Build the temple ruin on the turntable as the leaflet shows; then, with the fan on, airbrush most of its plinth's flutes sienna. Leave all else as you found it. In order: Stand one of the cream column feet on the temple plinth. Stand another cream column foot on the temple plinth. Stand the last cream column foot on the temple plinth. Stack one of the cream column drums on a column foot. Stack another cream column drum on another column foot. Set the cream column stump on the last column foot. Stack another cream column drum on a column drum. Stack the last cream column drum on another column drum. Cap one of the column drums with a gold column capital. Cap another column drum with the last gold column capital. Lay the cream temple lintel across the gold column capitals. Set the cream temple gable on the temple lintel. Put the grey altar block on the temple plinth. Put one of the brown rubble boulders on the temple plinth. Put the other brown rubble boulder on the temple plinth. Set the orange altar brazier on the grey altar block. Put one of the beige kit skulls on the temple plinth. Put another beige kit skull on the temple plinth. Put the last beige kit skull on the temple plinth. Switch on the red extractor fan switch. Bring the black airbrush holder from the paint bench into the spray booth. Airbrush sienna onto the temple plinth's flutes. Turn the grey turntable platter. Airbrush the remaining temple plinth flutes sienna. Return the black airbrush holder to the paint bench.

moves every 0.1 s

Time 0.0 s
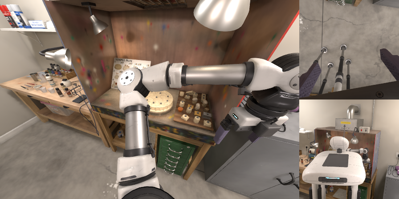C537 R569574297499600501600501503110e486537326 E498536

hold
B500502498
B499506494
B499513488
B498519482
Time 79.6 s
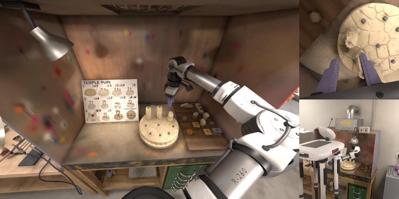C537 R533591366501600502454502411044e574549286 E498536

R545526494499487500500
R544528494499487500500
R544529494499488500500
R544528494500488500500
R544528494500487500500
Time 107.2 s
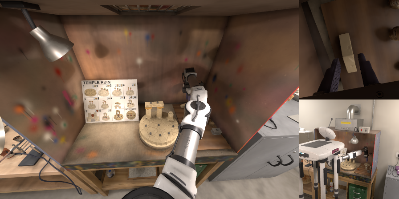C537 R577616410519598500503499400033e545567322 E498536

hold
hold
R499510502501500499500
R499520503
R499528502
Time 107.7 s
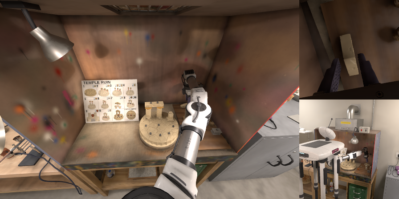C537 R578621411521598501503501400033e547569322 E498536

R499529502501499500500
R500524500
R500516500
R500508500
hold
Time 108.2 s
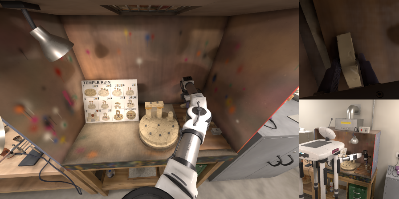C537 R577631411521598502504501400033e548574321 E498536

hold
R500500500500500500467
hold
hold
hold
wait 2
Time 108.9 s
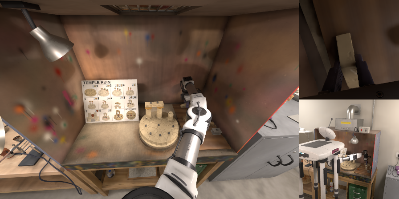C537 R578631411521598502504501400023e548574321 E498536

hold
hold
R498489499
R495477497
R489465492
R482459486
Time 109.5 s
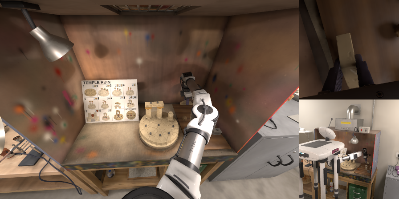C537 R574620409521598503504502400023e551569319 E498536

R475458482499499501500
R471460479
R468462478
R468463477
R466465476499499500500
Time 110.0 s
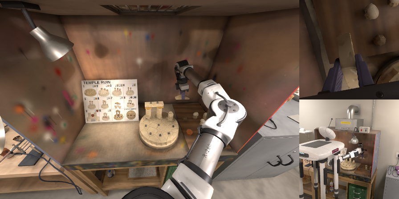C537 R558599397521598502505501400023e559555308 E498536

R465466475
R465467474499499501500e505484487
R464468474
R463471474
R461472473500499500500
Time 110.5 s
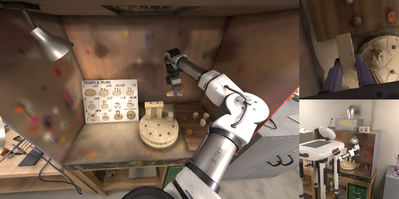C537 R538583383521598502507501400023e561545302 E498536

R461474472
R460476472499499501500
R459480471
R458486470
R458494470499499500500
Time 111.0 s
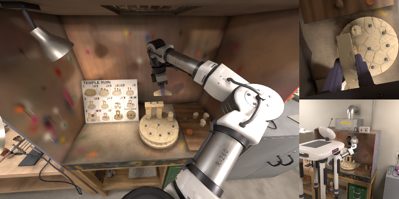C537 R516573367521598502509501400023e560537298 E498536

R461502472
R470507479
R480509487
R490506494
hold
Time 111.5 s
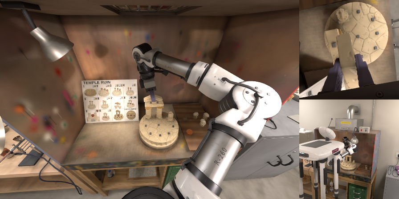C537 R504576359521598502510500400023e558536299 E498536

hold
R500500500
R500501501
R501503505501500500500
R502506511
R502510516502500500500
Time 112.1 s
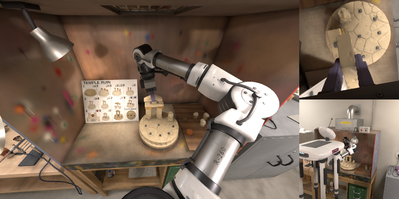C537 R504577361520598502509500400023e558537300 E498536

R502512517
R502513512
R502513507501500500500
R502512503
R502509501
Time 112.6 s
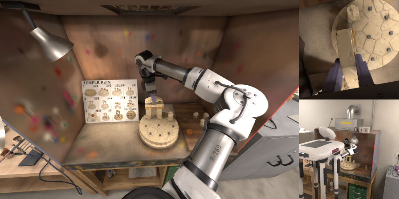C537 R506584367521598504509502400023e558540302 E498536

R501509500
R501510500
R500511500
hold
hold
R501503500
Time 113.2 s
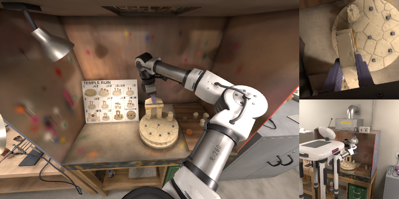C537 R506585367521598505510503401023e558541303 E498536

R501493501
R501478502
R500464502
R499467505500500499500
R499478510
